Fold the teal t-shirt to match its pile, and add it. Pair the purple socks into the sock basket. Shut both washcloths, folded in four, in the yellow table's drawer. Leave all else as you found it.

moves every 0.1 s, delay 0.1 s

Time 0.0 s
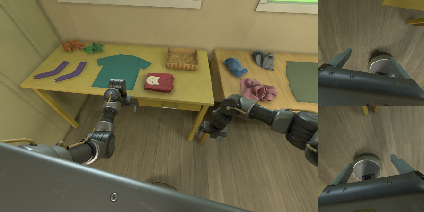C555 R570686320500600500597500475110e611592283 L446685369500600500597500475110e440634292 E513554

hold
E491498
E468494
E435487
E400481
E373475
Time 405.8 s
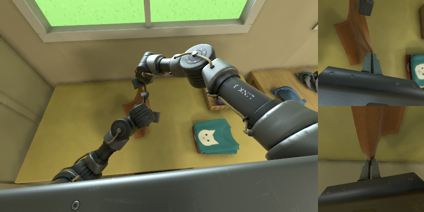C558 R472663383478588542411500454005e531571322 L488655328509587549598500482004e430639256 E494557

hold
hold
hold
hold
hold
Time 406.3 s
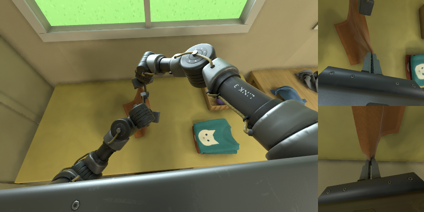C558 R472662383478588542411500454005e531571322 L488655327509587549598500483004e430639255 E494557

hold
Le491498506
Le486496511
Le484494513
R500500500 Le487494513
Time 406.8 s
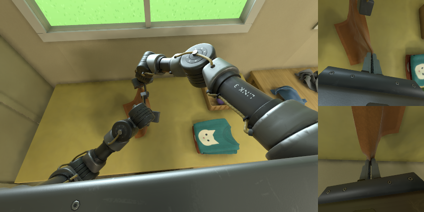C558 R472662383478588542411500454005e531571323 L488655328508587549598500483004e427638258 E494557

Le488493514
Le490493514
Le491491515
Le493491516
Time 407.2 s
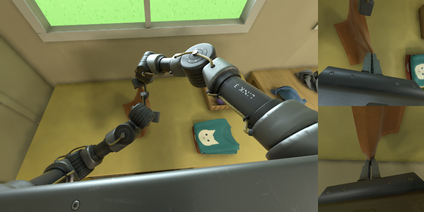C558 R472662383478588542411500454005e531571322 L488655327509587549598500482004e422635263 E494557

R500499499500501499500 L500499500501500500500e493491517
R503497499498504499500 L500499500502499500500e492491515
R506493499497507499500 L500497500504498499500
R510489499495510499500 L500495499506498499500
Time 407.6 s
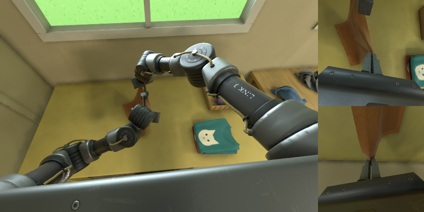C558 R473662383480589541410500457005e530570322 L488655327508586551599500483004e419632270 E494557

R513487498493513498500 L499494497508497499500
R514486498492515498500 L498492497509497499500
R515486498492515498500 L497492496509497499500
R516486497492515498500 L498491496508497499500
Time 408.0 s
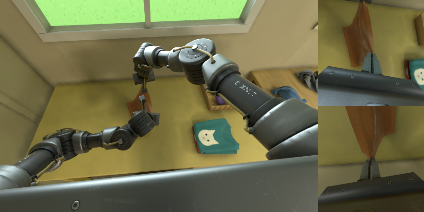C558 R477657382489593535403498474005e529567323 L488652327507579561599501488004e411623280 E494557

R517485497492515498500 L496492495508497499500
R517485497492515498500 L497490494508497498500
R518485496492515498500 L494490495508497499500
R517486495492515499500 L494489495507500499500
